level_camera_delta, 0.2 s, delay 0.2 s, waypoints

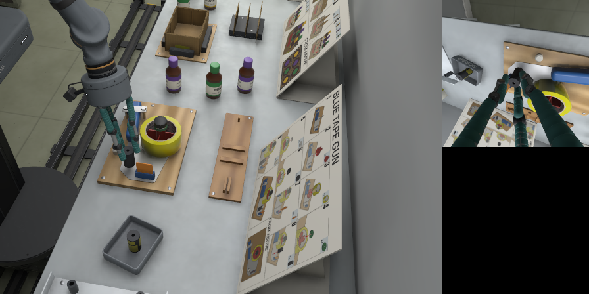R -178 823 720, 21 93 -29, -62 36 69, 30. Camera 899, 4 74 67, 100 -6 0

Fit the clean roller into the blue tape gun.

R500513500500500500514
